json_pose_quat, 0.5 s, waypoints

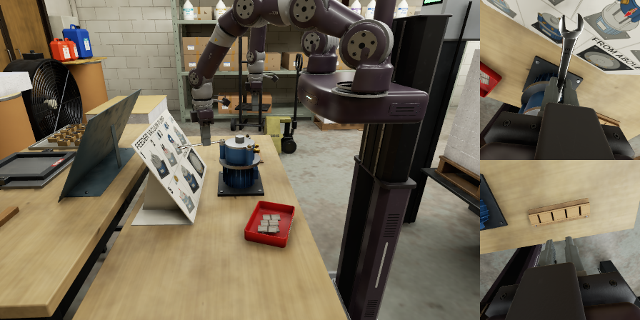R 271 -404 231, 1 0 -100, 1 -100 0, 20. L 471 -79 186, -2 1 -100, 29 -96 -2, 12. Base. Camera 374 893 534, -2 -92 -40, -100 3 -1
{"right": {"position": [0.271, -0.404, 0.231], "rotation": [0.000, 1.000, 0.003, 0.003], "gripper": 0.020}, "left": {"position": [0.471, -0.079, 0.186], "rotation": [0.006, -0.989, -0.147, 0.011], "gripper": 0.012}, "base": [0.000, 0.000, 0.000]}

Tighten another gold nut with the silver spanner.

{"right": {"position": [0.272, -0.405, 0.230]}, "left": {"position": [0.475, -0.105, 0.185], "rotation": [0.000, -0.999, 0.046, 0.007], "gripper": 0.000}}
